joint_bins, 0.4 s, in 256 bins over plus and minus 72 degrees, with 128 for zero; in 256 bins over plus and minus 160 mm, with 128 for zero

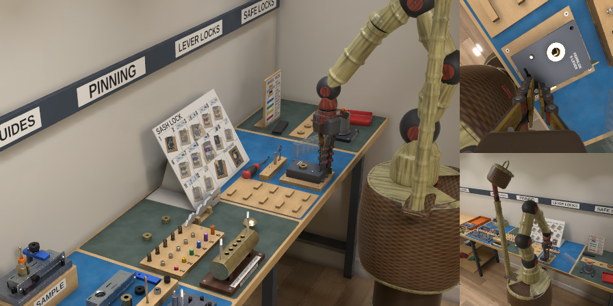R joints -4 -16 36 127 0 33 -60, 343 21 65, 0 0 -100, 89 -45 0, 7. Torso joints 174. Base. Camera -401 2091 1137, 43 -79 -43, -88 -48 0

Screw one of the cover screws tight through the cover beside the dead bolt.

129 129 128 127 128 128 216 1 128 128 128 128
